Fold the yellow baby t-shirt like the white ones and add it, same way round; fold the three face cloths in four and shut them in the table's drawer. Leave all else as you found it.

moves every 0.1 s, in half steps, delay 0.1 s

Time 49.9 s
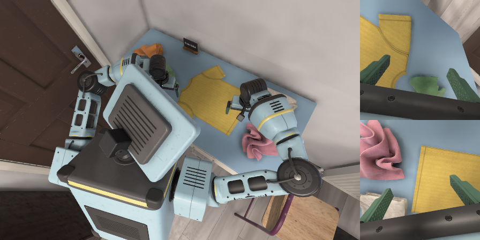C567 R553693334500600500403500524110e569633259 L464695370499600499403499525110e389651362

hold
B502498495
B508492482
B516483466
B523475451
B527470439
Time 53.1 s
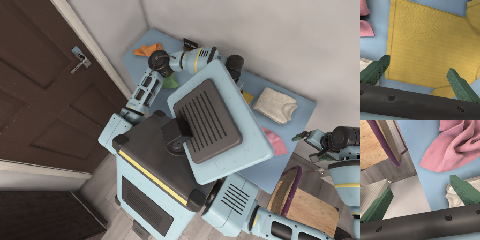C567 R614689290501599510426494567110e595636210 L539695362499600500419500558110e466651382

R516488480512510501500e493520466
R516488480514510503500e493522466
R517490482514512503500e495528466
R515492485514510503500e497534468
R513494487516510505500e497536470
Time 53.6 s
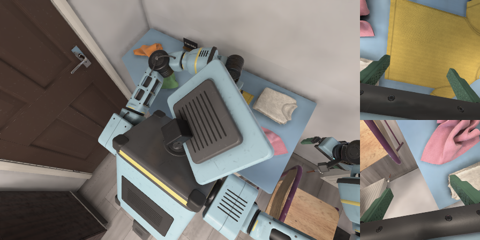C567 R619686285500597523433483572110e593642201 L539695362499600500419500558110e466651382

R511494491516508505500e498536472
R508494495516508505500e502544478
R506496499519506506500e502544482
R505496506519504506500
R503494510519504506500e507546493
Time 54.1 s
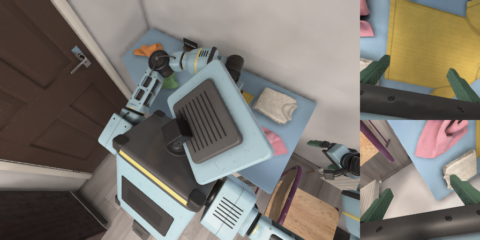C567 R621684283497592539439468572110e593653194 L539695362499600500419500558110e466651382

R499494516519502506500e512552501
R498494522519500506500e512550505
R495494529517498507500e513544509
R491492535516496505500e518540519
R487494539514494505500e518544522
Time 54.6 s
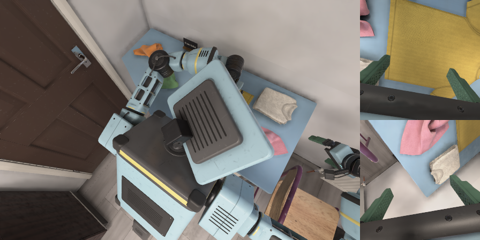C567 R621682289492584554442452566110e596666194 L539695362499600500419500558110e466651382

R484496544512492505500e521538530 Le500500498
R482500548510490505500e523534536
R477502554507488505500e526528548
R473508557503488506500e525522552
R469510559498486502500e523516552
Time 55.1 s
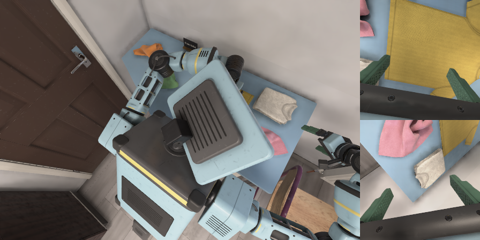C567 R616682302483578560439444556110e602676204 L539695362499600500419499558110e466651382

R467516557496484500500e521510556
R463516559492484499500e522500564
R463516557490484495500e520494567
R463514554489484493500e516488563
R462512550487484491500e512480563
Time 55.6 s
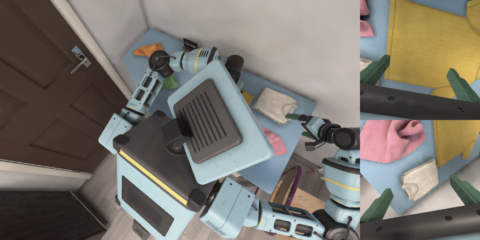C567 R606686318476582552430449550110e608677220 L539695362499600500419499558110e467651382

R464508547487484487500e510472563
R466508543487486485500e507468560
R469504537487488485500e505466552
R473500533486490483500e501462552
R478498526486490481500e498460548 Le500498500
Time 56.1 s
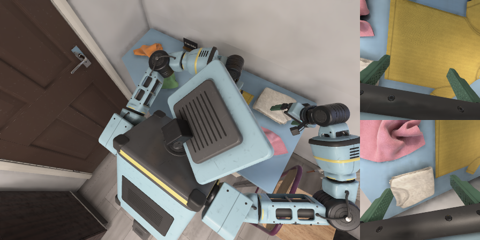C567 R597688329481591538419464546110e610670236 L539695362499600500419499558110e467651382

R482498524486492481500e494456543
R488500519488494481500e493460535
R491494517488494481500e491460535
R493492513490496483500e491462529
R495494510490496483500e490466525
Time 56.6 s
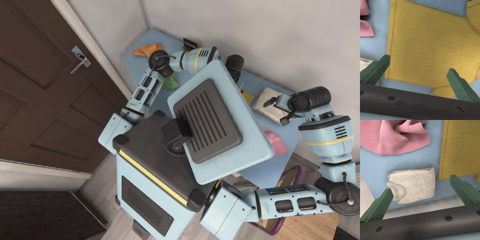C567 R593687335496597525411485543110e609659247 L539695362499600500419499558110e467651382

R497494508491498485500e490468521
R499492506493498487500e489468517
R500494504495500488500e491474513
R502494504495500488500
R502496502495500490500
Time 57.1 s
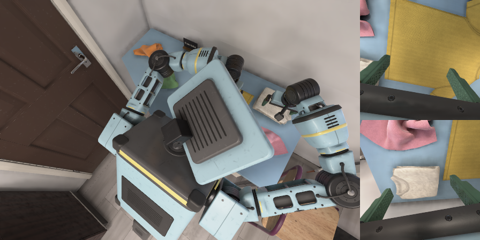C567 R593686337508598519409499542110e606651253 L539695362499600500419499558110e467651382

R502496502497500494500e494484503
R500496502498500496500
hold
hold
hold
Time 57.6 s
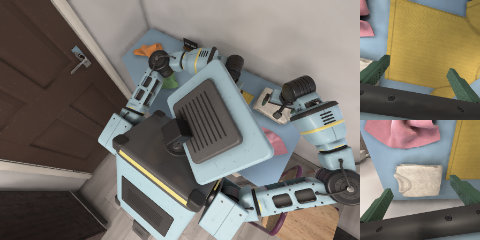C567 R593685337512598516409505542110e605647255 L539695362499600500419500558110e466651382

R482508496498488500495 L476502496500514500495
R461516491496478500489 L449502490500528500489
R451520490494474501500 L439504489500532500500
R451520490494474503494 L441506489500532500494
R455520490494474503500 L443508489500532500500
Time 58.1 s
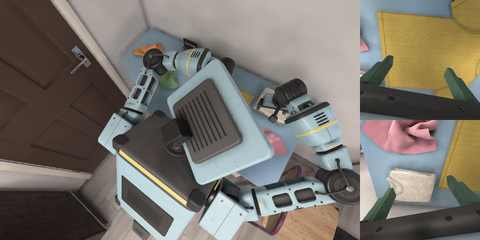C567 R585688335510598515404505527093e605648255 L529696360499600500431500573093e460652386

R457520490492474503495 L445508491500532500495
R457522492492474501500 L447510491500532500500e459504516
R457522492494474501494 L449512490500532502494
R459522492494474503500e499500508 L451514490500532502500
R461524491494476503495 L453514492500532500495
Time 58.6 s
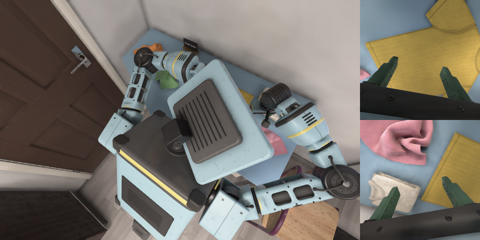C567 R573694333505599511400505503082e605650258 L515698357500600500456500590082e448654391

R463526491494476501500 L453516492500532500500
R463526491492474501494 L455518492500532500494
R465524493492474503500 L457518492500532500500
R467524493494474503495 L459516494500532502495
R469526493494474503500 L461518493500532502500
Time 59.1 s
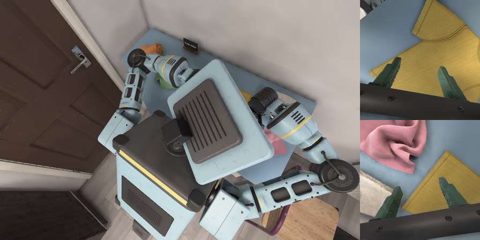C567 R564701330502600506402503479066e604652262 L503703355500600500485500599066e439658395

R469528491494474501494 L461520493500532500494
R471528493494474501500 L463520493500532500500
R471528493494476501494 L465520495500532500494
R473528494496476500500 L469520495500530500500
R475530494498474500494 L469522495500526500494
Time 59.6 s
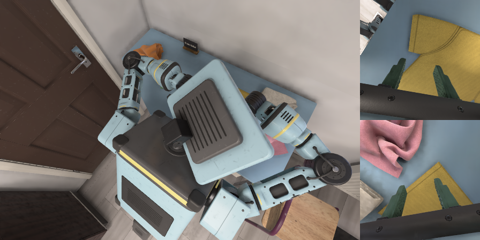C567 R555708328500600500410500456054e603655267 L493708353501600500516500599054e431663396

R477530494500474500500e497508510 L469526495500524502500e474512500
R475530494500474500494 L471530495500526502494e476512502
R478530496500474500500 L474532496500526500500
R480534496500474500494 L476534496500526500494
R482536496500474500500 L478536496500526500500
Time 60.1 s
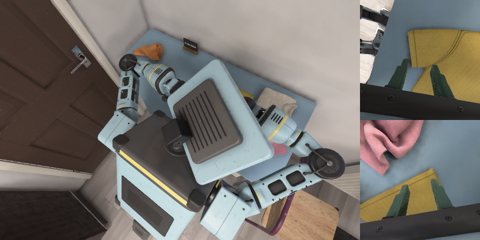C567 R549716327500600500424500436036e603658271 L485716352500600500539500592036e424667397

R482536496500474502494 L478538496500526500494
R482534496500474500500 L478538496500526500500
R484534495500476500500 L482536498500524500500
R490522499500486500500 L490522499500514500500
hold
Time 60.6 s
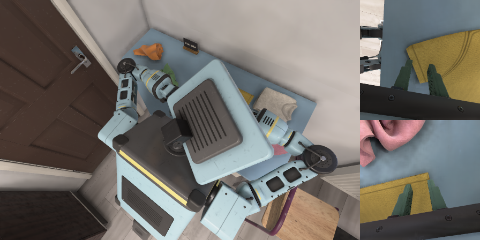C567 R544726326500600500440500420030e602664274 L479725351500600500559500581030e418674397

hold
L500500500
L500502500
R500506500 L500508500
R500514502 L500514500
R500516502 L500516500
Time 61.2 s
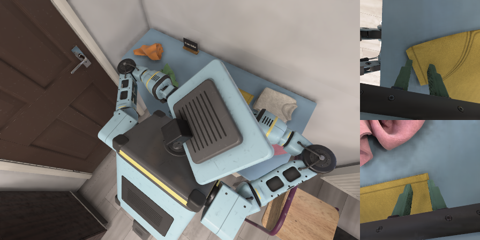C567 R544727326500600500441500420030e602665275 L479727351500600500559500580030e418675397

R500516502 L500516502
R500516502 L500516502
R500516502 L502514500
R500510502 L500508500
L500504500
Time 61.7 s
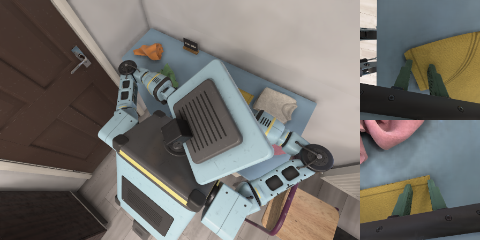C567 R544731326500600500441500420030e602667276 L479731351500600500559500580030e418678397

hold
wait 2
R500502500
R500504500 L500504500
R500506500 L500506500
R500506500 L500506500
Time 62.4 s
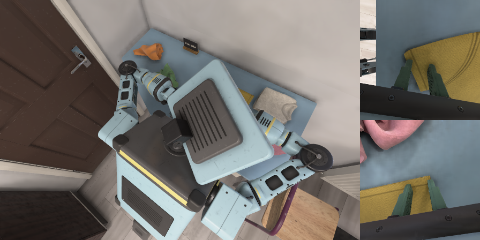C567 R544732327500600500441500420030e602668276 L479731351500600500559500580030e418678397

R500506500 L500504500
R500506500 L500504500
R500508500 L500506500
L500506500
hold
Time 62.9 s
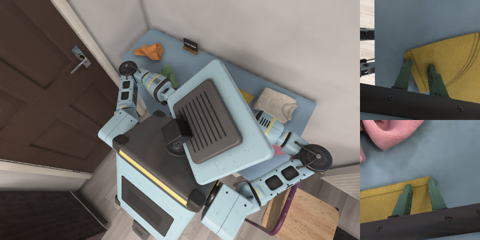C567 R544732327500600500441500420030e602668276 L479733351500600500559500580030e417679397

hold
R500506500500500500496 L502506502500500500496
R502506502 L502506504
R502506504500500502490 L503504506500500500495
R505506506 L505504508
R505506506498500500497 L505506506502500500496
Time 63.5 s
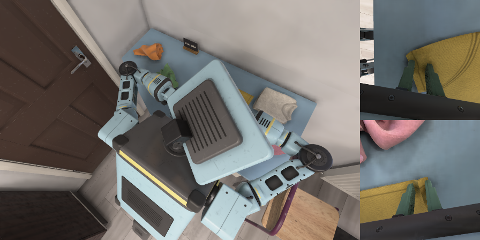C567 R545732327500600501441501420020e602668276 L480733351500600499560500580021e417679397

R505506506 L505506506
R502506504500500500496 L503504506500500500495
R504506504 L505504506
R502506504500500500496 L502506504500500500497
R502506504 L502506504
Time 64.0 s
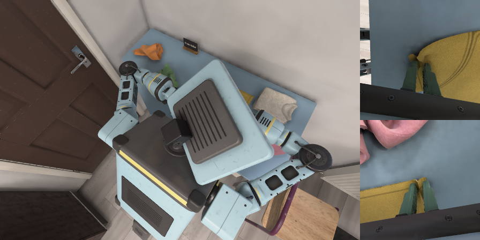C567 R545732328500600501441501420013e602668276 L481733352500600500560500580012e418679397

R502506502498500500497 L502504504500500500497
hold
R502506502500500502503 L502506504
hold
R502506500500500500495 L500506502500500500495
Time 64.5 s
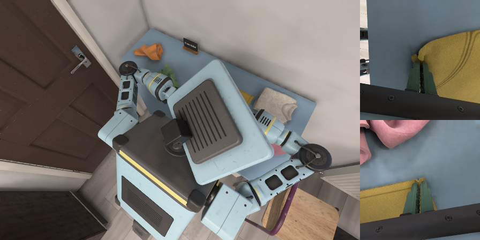C567 R546732329500600500441500420005e602668276 L481733353500600500560500580003e418679397

hold
L500504502
hold
L500506502
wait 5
R502500500 L500494502
R502496502498500500500 L500482502
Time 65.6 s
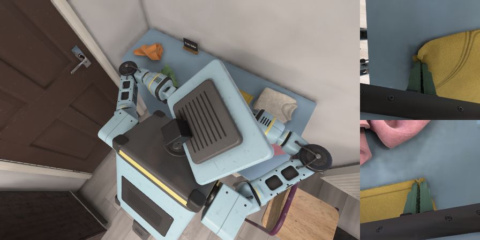C567 R546732329500600501441501419003e602668276 L481733353500600500560500580001e418679397

R500492502 L502476504502498500500
R500488502 L505472506
R500488500 L505472506
R502488502 L507474507
R502488502498500500500 L507476509
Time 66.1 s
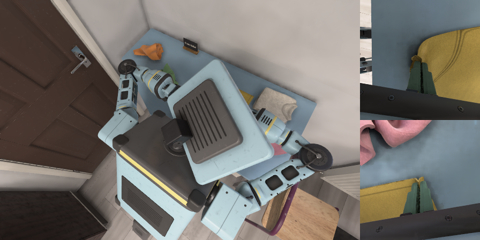C567 R546730329500600500441500419003e602667276 L482726354500600500559499581001e418676397

R502488502 L507474509498500502500
R500488504496500502500 L509472511496500504500
R502488504493500507500 L511472515493500507500
R504488504491500509500 L514472521491500507500
R505488506491500507500 L518470524491500507500
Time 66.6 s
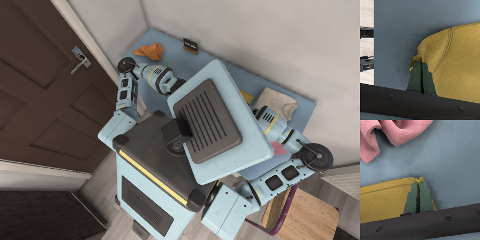C567 R546727330498600497441496419003e601666276 L484719357497600498559503581001e420672397

R505488508491500507500 L520470526491500507500
R505488508491500507500 L521474528491500507500
R507492507491500507500 L521482530493500507500
R507496509491500507500 L521488530491500507500e516494501
R507498507489500509500e493502513 L521494528489500509500e518496500
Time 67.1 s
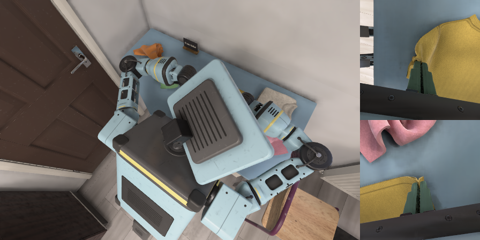C567 R548724332491599488441485420003e601666278 L489712365491599489558514580001e423670397

R505498508487500509500 L520498526487500509500e522502500
R507498509487500509500 L520500526487500509500e524504500
R507502509485500511500 L521504528487500511500e528494498
R507500509485500511500 L523502530487500511500e530484497
R507502509487500509500 L521502528487500509500e530486495
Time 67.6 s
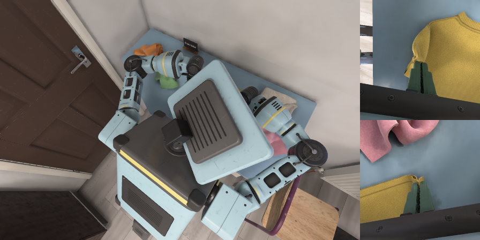C567 R550723334482596476444470423003e599668281 L495711372483596477556529577001e430669397

R507504507485500509500 L518504526487500509500e530492497
R507496509487500509500 L521500528487500509500e534480493
R507508505485500511500 L518512526487500511500e534484493
R507500511489500509500 L522508526489500507500e537484493
R505510506487500509500 L518522524489500509500e537502493
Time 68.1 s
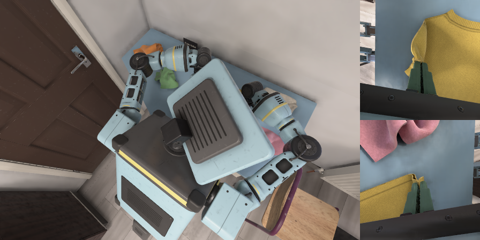C567 R552723337474590464447456428003e597670285 L501712380474590465553544573001e438665396

R505504508489500509500 L518518526489500509500e539500490
R507506507489500509500 L518522526489500509500e547502490
R507510505487500509500 L518530524489500509500e545512488
R505506508487500509500 L516526523489500509500e545510486
R503504508489500507500 L516522519489500507500e545506484
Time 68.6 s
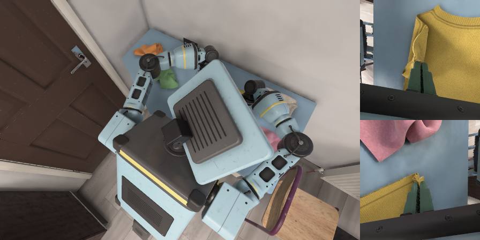C567 R553726338466582454451443434003e594674290 L506718387466583455548556567001e450666393

R504512504489500507500 L512526517489500509500
R505506506491500507500 L512520517491500507500
R502506504491500507500 L509522515493500507500
R502506502491500507500e489500513 L509520511493500507500e542516480
R502506502493502507500 L507522507491502509500e550504472
